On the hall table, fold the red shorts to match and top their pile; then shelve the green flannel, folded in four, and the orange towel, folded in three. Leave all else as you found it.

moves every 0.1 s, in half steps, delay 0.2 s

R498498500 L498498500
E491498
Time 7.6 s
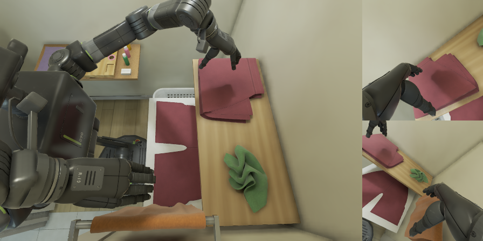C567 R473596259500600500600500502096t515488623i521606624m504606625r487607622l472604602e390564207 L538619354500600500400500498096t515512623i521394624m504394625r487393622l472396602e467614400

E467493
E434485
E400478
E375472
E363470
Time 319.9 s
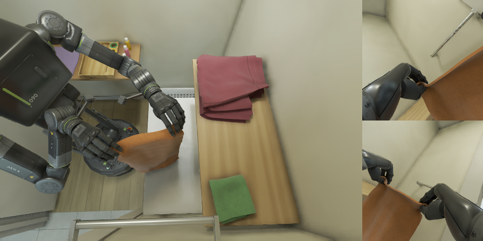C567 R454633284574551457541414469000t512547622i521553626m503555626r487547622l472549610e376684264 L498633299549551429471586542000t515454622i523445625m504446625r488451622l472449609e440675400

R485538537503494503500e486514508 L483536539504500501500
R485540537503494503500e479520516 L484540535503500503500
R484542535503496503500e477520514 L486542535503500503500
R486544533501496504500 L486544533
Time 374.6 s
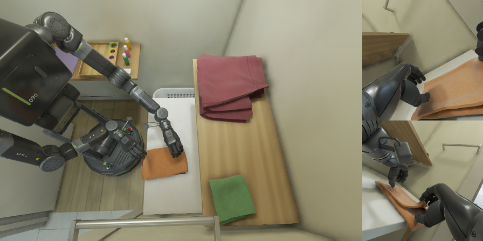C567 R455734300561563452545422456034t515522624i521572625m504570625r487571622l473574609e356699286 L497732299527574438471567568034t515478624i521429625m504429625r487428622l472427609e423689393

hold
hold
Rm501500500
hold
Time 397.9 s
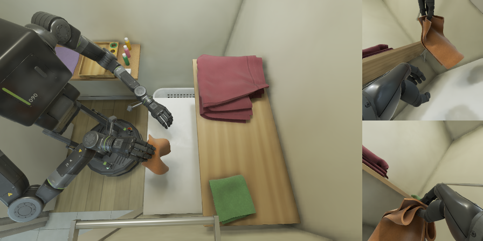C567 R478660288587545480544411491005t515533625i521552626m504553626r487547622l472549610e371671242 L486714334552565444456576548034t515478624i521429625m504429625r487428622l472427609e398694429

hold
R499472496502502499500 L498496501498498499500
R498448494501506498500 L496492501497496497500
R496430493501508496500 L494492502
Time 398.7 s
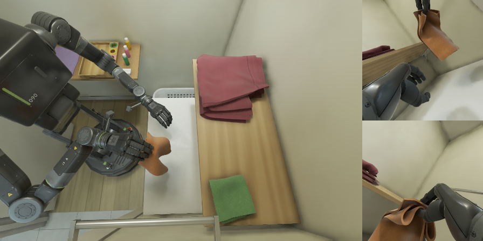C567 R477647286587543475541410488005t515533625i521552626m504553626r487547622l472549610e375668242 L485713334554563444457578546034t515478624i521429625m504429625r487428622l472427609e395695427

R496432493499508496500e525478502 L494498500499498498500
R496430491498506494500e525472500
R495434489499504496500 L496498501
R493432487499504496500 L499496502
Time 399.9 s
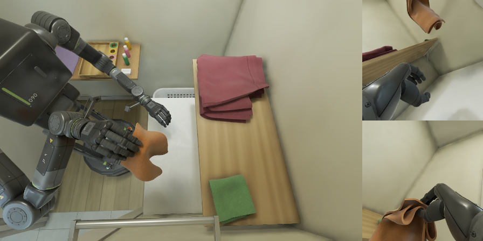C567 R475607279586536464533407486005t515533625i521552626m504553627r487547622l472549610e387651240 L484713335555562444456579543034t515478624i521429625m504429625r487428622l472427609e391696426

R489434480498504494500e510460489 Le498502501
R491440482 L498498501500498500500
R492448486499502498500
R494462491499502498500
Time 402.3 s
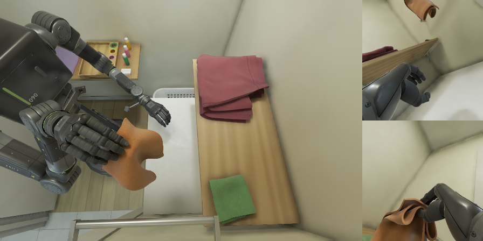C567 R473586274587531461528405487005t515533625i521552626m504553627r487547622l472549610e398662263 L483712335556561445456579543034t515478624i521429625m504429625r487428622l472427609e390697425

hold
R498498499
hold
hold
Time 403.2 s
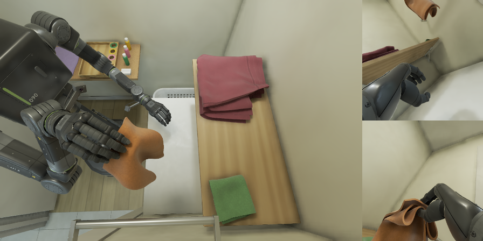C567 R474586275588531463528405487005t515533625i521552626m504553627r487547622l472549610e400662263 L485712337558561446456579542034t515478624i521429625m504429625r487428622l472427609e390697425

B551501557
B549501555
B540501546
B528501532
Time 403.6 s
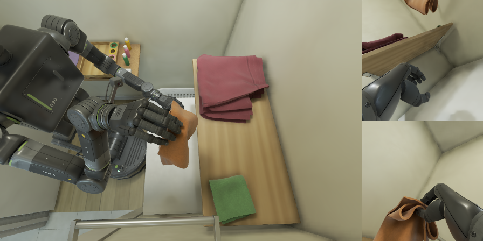C567 R505587286592532476531405491005t515533625i521552626m504553627r487547622l472549610e428662264 L505713349565562455449579535034t515478624i521429625m504429625r487428622l472427609e396697423

B512501514
hold
hold
hold
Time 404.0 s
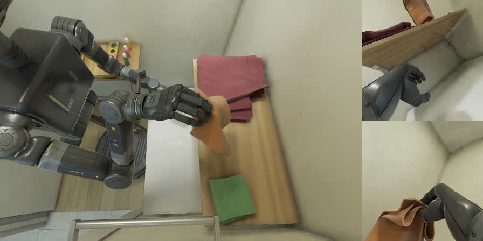C567 R517587295594531483531405494005t515533625i521552626m504553627r487547622l472549610e448662267 L513712358568561460447579531034t515478624i521429625m504429625r487428622l472427609e399697423

hold
hold
hold
hold
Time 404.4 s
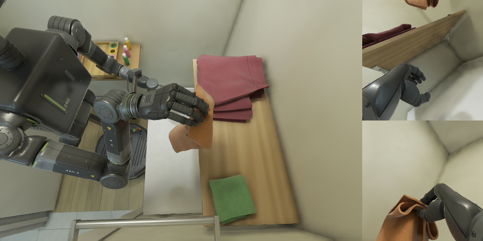C567 R516586295593531483531405494005t515533625i521552626m504553627r487547622l472549610e447662267 L512712358568561460447579531034t515478624i521429625m504429625r487428622l472427609e400697422

hold
hold
hold
hold
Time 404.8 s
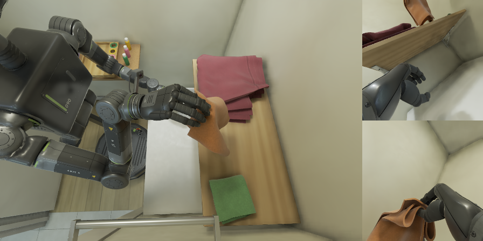C567 R517587295593531483531405494005t515533625i521552626m504553627r487547622l472549610e447662267 L512712358568561460447579531034t515478624i521429625m504429625r487428622l472427609e400697422

hold
hold
hold
hold
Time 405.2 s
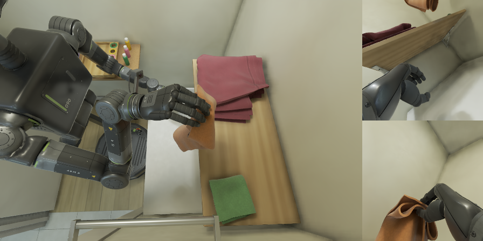C567 R517587295593531483531405494005t515533625i521552626m504553627r487547622l472549610e447662267 L512712358568561460447579531034t515478624i521429625m504429625r487428622l472427609e400697422

hold
hold
hold
hold
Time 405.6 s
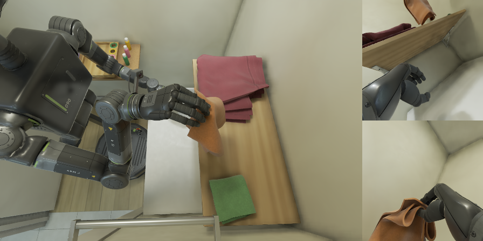C567 R517587295593531483531405494005t515533625i521552626m504553627r487547622l472549610e447662267 L512712358568561460447579531034t515478624i521429625m504429625r487428622l472427609e400697422

hold
hold
hold
hold
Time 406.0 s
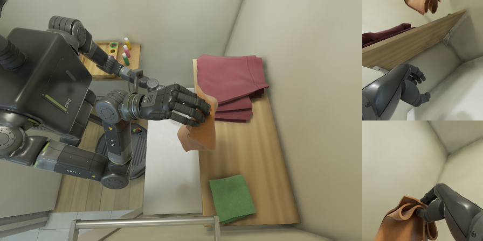C567 R517587295593531483531405494005t515533625i521552626m504553627r487547622l472549610e447662267 L512712358568561460447579531034t515478624i521429625m504429625r487428622l472427609e400697422

hold
hold
hold
hold
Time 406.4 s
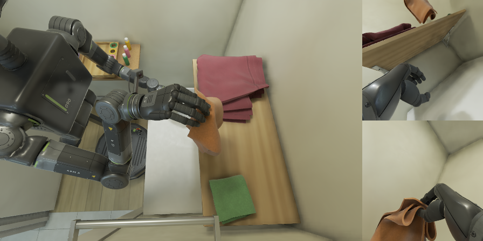C567 R517587295593531483531405494005t515533625i521552626m504553627r487547622l472549610e447662267 L512712358568561460447579531034t515478624i521429625m504429625r487428622l472427609e400697422

hold
hold
hold
hold
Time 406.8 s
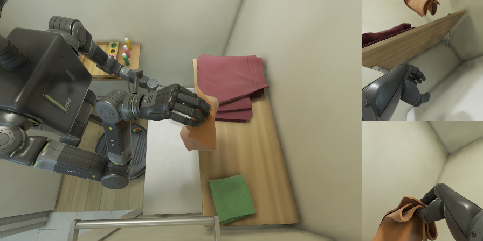C567 R517587295593531483531405494005t515533625i521552626m504553627r487547622l472549610e447662267 L512712358568561460447579531034t515478624i521429625m504429625r487428622l472427609e400697422

hold
hold
hold
hold
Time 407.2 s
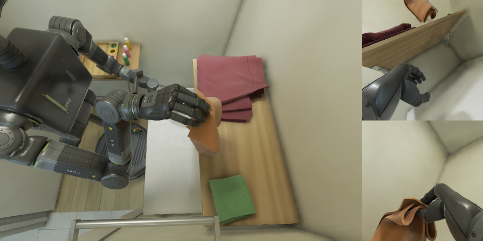C567 R517587295593531483531405494005t515533625i521552626m504553627r487547622l472549610e447662267 L512712358568561460447579531034t515478624i521429625m504429625r487428622l472427609e400697422

hold
hold
hold
hold
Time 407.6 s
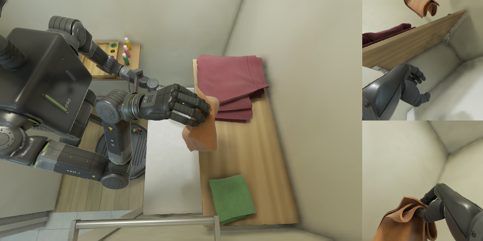C567 R517587295593531483531405494005t515533625i521552626m504553627r487547622l472549610e447662267 L512712358568561460447579531034t515478624i521429625m504429625r487428622l472427609e400697422

hold
hold
hold
hold
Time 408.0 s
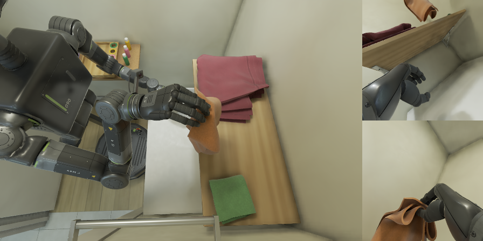C567 R517587295593531483531405494005t515533625i521552626m504553627r487547622l472549610e447662267 L512712358568561460447579531034t515478624i521429625m504429625r487428622l472427609e400697422

hold
hold
hold
hold
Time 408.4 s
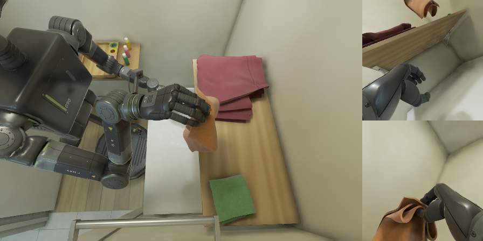C567 R517587295593531483531405494005t515533625i521552626m504553627r487547622l472549610e447662267 L512712358568561460447579531034t515478624i521429625m504429625r487428622l472427609e400697422

hold
hold
hold
hold
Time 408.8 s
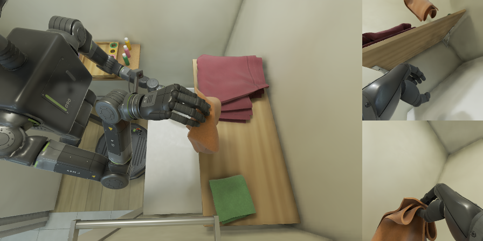C567 R517587295593531483531405494005t515533625i521552626m504553627r487547622l472549610e447662267 L512712358568561460447579531034t515478624i521429625m504429625r487428622l472427609e400697422

hold
hold
hold
hold
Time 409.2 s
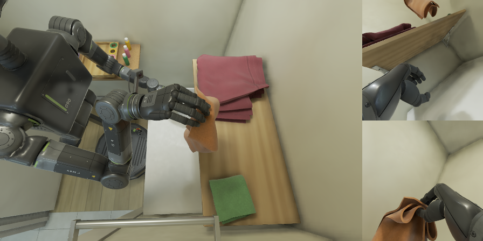C567 R517587295593531483531405494005t515533625i521552626m504553627r487547622l472549610e447662267 L512712358568561460447579531034t515478624i521429625m504429625r487428622l472427609e400697422

hold
hold
hold
hold
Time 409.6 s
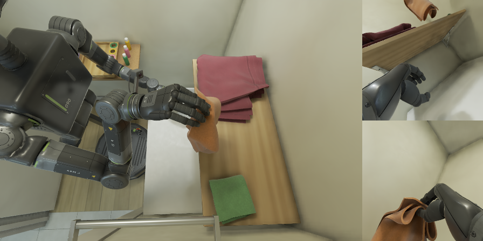C567 R517587295593531483531405494005t515533625i521552626m504553627r487547622l472549610e447662267 L512712358568561460447579531034t515478624i521429625m504429625r487428622l472427609e400697422

hold
hold
hold
hold
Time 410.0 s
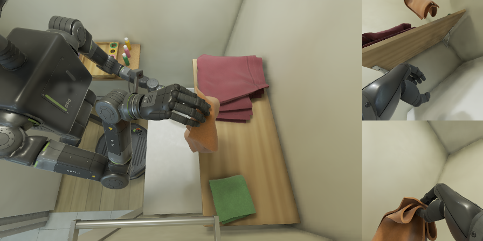C567 R517587295593531483531405494005t515533625i521552626m504553627r487547622l472549610e447662267 L512712358568561460447579531034t515478624i521429625m504429625r487428622l472427609e400697422

hold
hold
R504498498e500496490
R512498496e502490480
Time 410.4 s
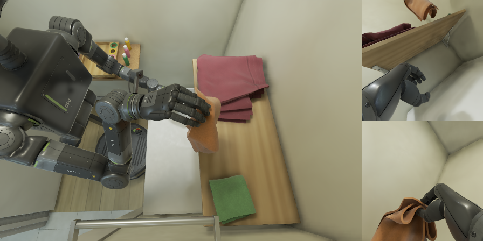C567 R517587295593531483531405494005t515533625i521552626m504553627r487547622l472549610e447662267 L512712358568561460447579531034t515478624i521429625m504429625r487428622l472427609e400697422

R522498494500498500500e502482468
R528498492e504474462
R536498490500498500500e502472460
R542500490500496500500e502480474
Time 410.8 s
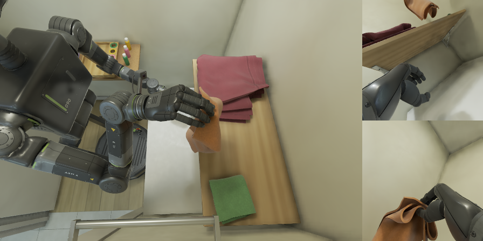C567 R520587295594531484531405494005t515533625i521552626m504553627r487547622l472549610e448660264 L512712358568561460447579531034t515478624i521429625m504429625r487428622l472427609e400697422

R544498490e504484488
R544498492500496498500
R544496494500496498500
R544498494
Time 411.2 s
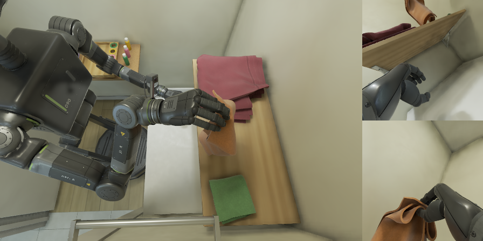C567 R530587292594531486531405495005t515533625i521552626m504553627r487547622l472549610e448655258 L512713358568561460447579531034t515478624i521429625m504429625r487428622l472427609e400697422

R544498492500496500500
R544498492
R544498492500496498500
R542500494e506478490
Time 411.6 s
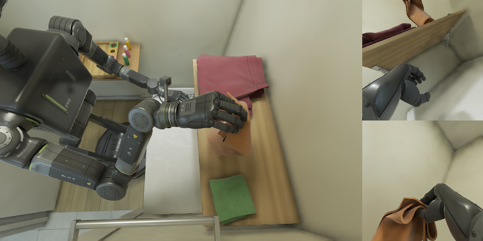C567 R539587291594532488531405496005t515533625i521552626m504553627r487547622l472549610e449654259 L512712358568561460447579531034t515478624i521429625m504429625r487428622l472427609e400697422

R542500494500496498500e506470480
R542498494e508470488
R542498496500496500500e510480506
R542498496e510482512
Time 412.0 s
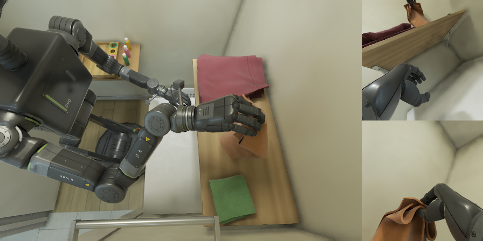C567 R548587290595531490531405496005t515533625i521552626m504553627r487547622l472549610e451649257 L512713358568561460447579531034t515478624i521429625m504429625r487428622l472427609e400697422

R542498498500496500500
R542498498
R544500498500496498500
R542500498
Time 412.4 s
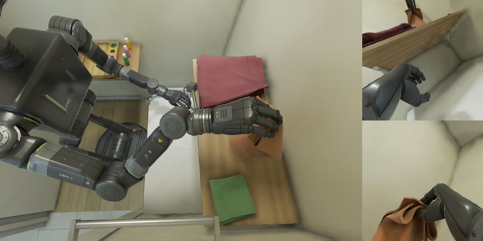C567 R559588290595531492531405497005t515533625i521552626m504553627r487547622l472549610e453644259 L513712358568561460447579531034t515478624i521429625m504429625r487428622l472427609e399697422

R542504498
R542504498500498500500
R544504500
R542504498500498500500
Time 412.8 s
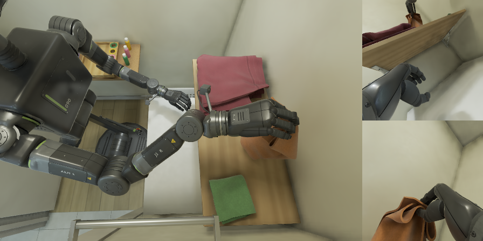C567 R567588289595531493530405498005t515533625i521552626m504553627r487547622l472549610e455642263 L512713358568561460447579531034t515478624i521429625m504429625r487428622l472427609e399697422

R542506498500498498500
R542508498500498498500
R542508500
R540506498500498500500
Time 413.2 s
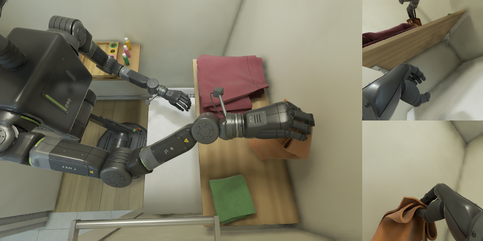C567 R578590289595530495530405498005t515533625i521552626m504553627r487547622l472549610e458636270 L512713358568561460447579531034t515478624i521429625m504429625r487428622l472427609e399697422

R536506498e510458538
R530504498500498500500e508456536
R522500496500498498500e506460538
R514502500e502466534
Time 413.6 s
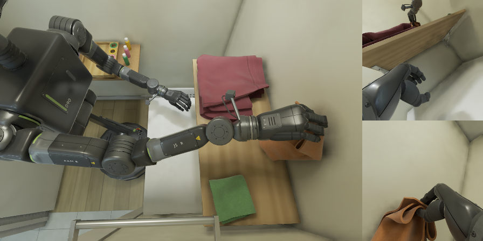C567 R586592289595531496530405499005t515533625i521552626m504553627r487547622l472549610e460627278 L512713358568561460447579531034t515478624i521429625m504429625r487428622l472427609e399697422

R506504502500500500500e502482522 Le502500500
hold
R496496498500500500500
hold
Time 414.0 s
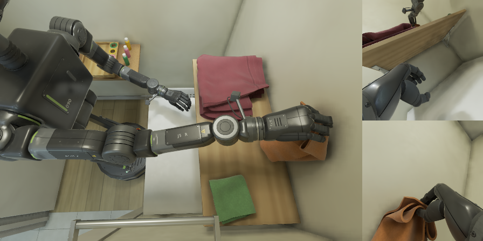C567 R589593289595531497531405499005t515533625i521552626m504553627r487547622l472549610e461623283 L512712358568561460447579531034t515478624i521429625m504429625r487428622l472427609e400697423

hold
hold
hold
hold
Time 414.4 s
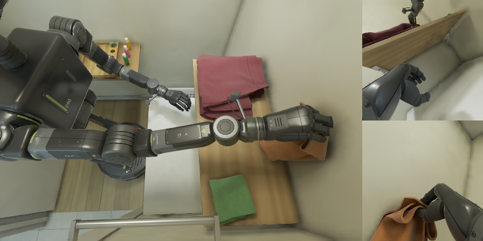C567 R589593289595531497531405499005t515533625i521552626m504553627r487547622l472549610e461623283 L512713358568561460447579531034t515478624i521429625m504429625r487428622l472427609e400697422

hold
hold
hold
hold
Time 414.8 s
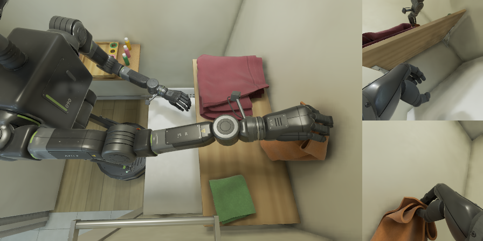C567 R589593289595531497531405499005t515533625i521552626m504553627r487547622l472549610e461623283 L512712358568561460447579531034t515478624i521429625m504429625r487428622l472427609e400697422

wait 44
R494502502
R494506506
R494512510
R492512510e498520494
R486516506
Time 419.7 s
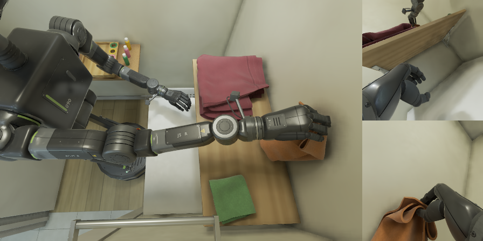C567 R588595291595531497531405499005t515533625i521552626m504553627r487547622l472549610e461625283 L512712358568561460447579531034t515478624i521429625m504429625r487428622l472427609e400697422

R482514500
R472510496
R466508498
R462512498e488542450
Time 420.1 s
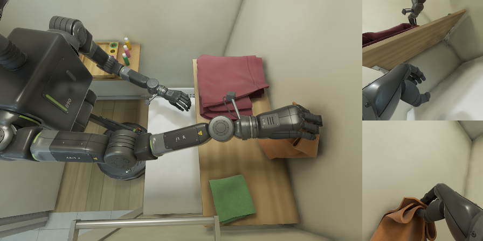C567 R586598292595531497531405499005t515533625i521552626m504553627r487547622l472549610e460630281 L512713358568561460447579531034t515478624i521429625m504429625r487428622l472427609e400697423

R464512498
R466512496
R468512498500500502500
R470514498
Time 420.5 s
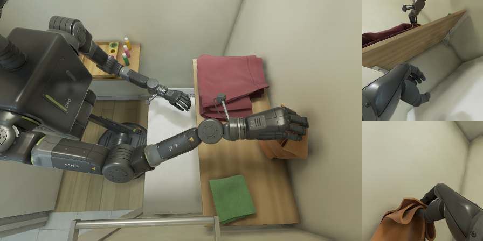C567 R580600292595531497531405499005t515533625i521552626m504553627r487547622l472549610e458638272 L512712358568561460447579531034t515478624i521429625m504429625r487428622l472427609e400697422

R470514500
R470516498
R470514498500498502500
R470516496
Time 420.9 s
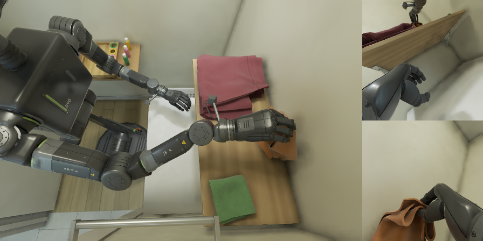C567 R574604292595532497532405499005t515533625i521552626m504553627r487547622l472549610e455645266 L512713358568561460447579531034t515478624i521429625m504429625r487428622l472427609e399697422

R470514496500500502500
R470516498
R472516498500500502500
R472518498
